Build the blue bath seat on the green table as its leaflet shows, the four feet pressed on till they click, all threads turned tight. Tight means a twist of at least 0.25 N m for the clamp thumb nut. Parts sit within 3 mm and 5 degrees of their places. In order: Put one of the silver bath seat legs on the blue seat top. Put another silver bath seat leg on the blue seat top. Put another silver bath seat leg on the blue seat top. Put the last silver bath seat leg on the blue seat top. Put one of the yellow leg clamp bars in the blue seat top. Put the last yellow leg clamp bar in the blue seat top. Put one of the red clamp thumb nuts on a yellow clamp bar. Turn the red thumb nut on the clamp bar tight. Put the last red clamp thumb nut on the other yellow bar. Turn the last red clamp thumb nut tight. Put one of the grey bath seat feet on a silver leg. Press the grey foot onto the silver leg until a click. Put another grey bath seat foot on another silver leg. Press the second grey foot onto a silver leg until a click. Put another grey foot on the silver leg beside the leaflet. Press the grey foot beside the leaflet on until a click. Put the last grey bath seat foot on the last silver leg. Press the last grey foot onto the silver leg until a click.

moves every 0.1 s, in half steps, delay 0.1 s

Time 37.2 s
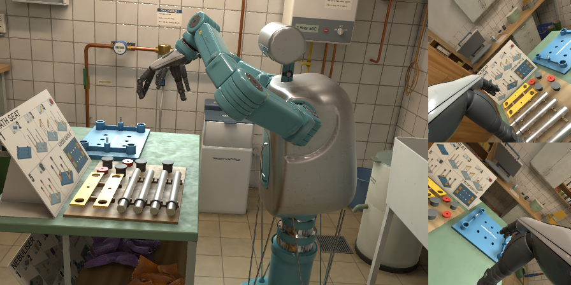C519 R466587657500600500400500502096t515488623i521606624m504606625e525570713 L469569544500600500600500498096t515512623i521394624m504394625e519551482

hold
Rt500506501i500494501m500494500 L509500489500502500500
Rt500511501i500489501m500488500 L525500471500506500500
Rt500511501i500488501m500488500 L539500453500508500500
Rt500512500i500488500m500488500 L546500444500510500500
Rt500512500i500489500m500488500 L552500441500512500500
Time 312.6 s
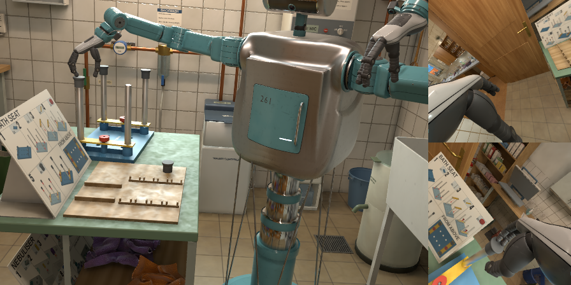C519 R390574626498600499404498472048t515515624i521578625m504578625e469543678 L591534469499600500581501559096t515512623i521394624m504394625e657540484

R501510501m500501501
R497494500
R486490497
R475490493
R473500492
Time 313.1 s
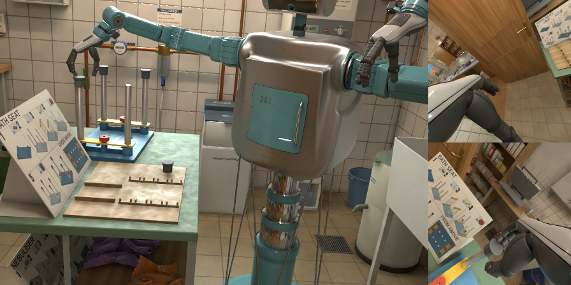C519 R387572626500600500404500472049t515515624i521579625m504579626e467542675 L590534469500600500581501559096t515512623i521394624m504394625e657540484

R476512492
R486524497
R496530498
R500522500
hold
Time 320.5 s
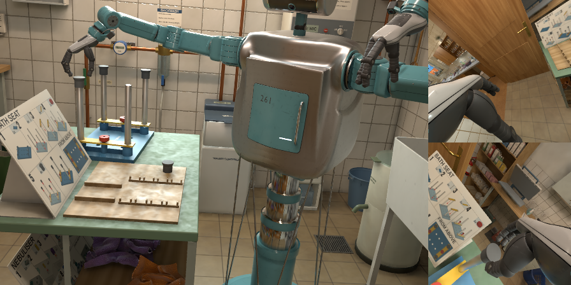C519 R384576625500600500404500472049t515515624i521579625m504579625e465542673 L590534469500600500581501559096t515512623i521394624m504394625e658540484

R500522500
hold
R500502500
hold
Rt500503500i500497500m500498500
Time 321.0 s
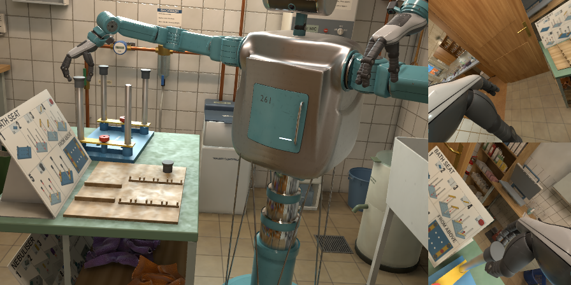C519 R384578625500600500404500472049t515515624i521579625m504579625e465542674 L590534469500600500581501559096t515512623i521394624m504394625e658540484

Rt500505500i500495500m500495500
Rt500505500
Rt500504500i500495500m500495500
Rt500504500i500495500m500495500
Rm500495500
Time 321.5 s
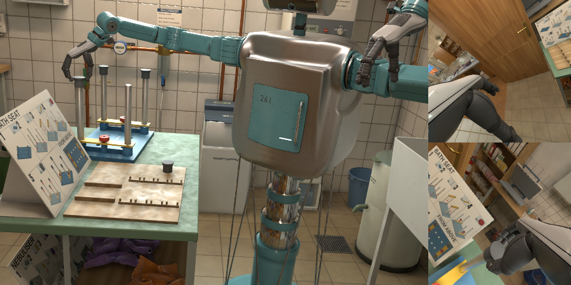C519 R384578625500600500404500472037t515520624i521572625m504572625e465542674 L590534469500600500581501559096t515512623i521394624m504394625e658540484

Rt500501500i500495500m500496500
Ri500499500m500501500
Rt501507499i500497499m500499499
Rt501513497i499493498m500497499
R500498500t501516497i499491498m500495499
R500496500
R500492500t501515497i500490498m500495499
hold
R500490500
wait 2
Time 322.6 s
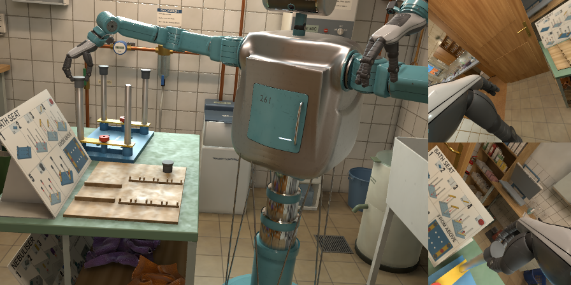C519 R384577625500600500404500472033t515522624i522570625m504570625e465542674 L590534469500600500581501559096t515512623i521394624m504394625e658540484

hold
Rt500508499i500495499m500497499
Rt500501500i500500501m500499500
Rt500499500i500501500m500501500
R501490499t500499500i500501500m500502500
R501478499t500499499i500502499m500502499
R504464499501498499500t500499499i500502499m500502499
R513452491501490499500t500493500i500508500m500508500
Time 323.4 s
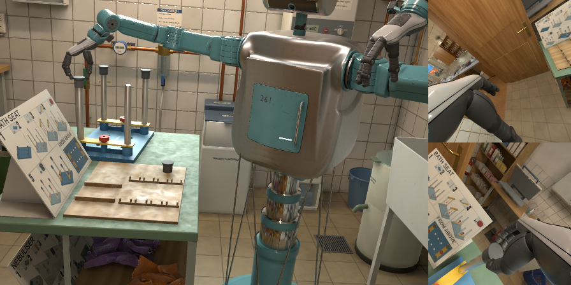C519 R384574625500600500404500472038t515520624i522573625m503573625e465542673 L590534469500600500581501559096t515512623i521394624m504394625e658540484

R526446478500482500500
R541452468500472500500
R555464463501466499500i499501500
R567480463501462499500m501500500
R576492465499462499500
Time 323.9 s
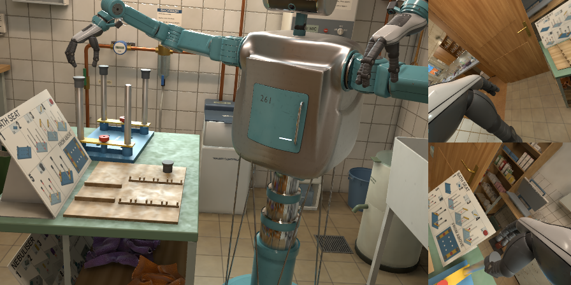C519 R394562617500600500413500451052t515513625i521580626m503580625e466541674 L590534469500600500581501559096t515512623i521394624m504394625e658540484

R586506470499462499500e527510529
R593518471499462499500e533512532
R597528473499464499500e535512533
R602536474500464497500e538510533
R600544479500464497500e540512531 Le501498504
